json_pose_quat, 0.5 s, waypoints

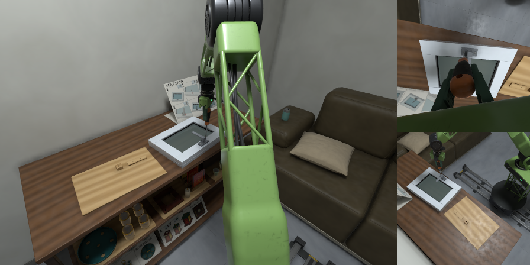R 851 -272 205, 0 0 -100, -68 74 0, 31. Camera 21 158 738, 75 -35 -56, -42 -91 0
{"arm": {"position": [0.851, -0.272, 0.205], "rotation": [0.001, 0.363, -0.932, 0.000], "gripper": 0.031}}

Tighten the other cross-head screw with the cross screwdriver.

{"arm": {"position": [0.850, -0.273, 0.205], "rotation": [0.001, 0.696, -0.718, 0.001], "gripper": 0.001}}
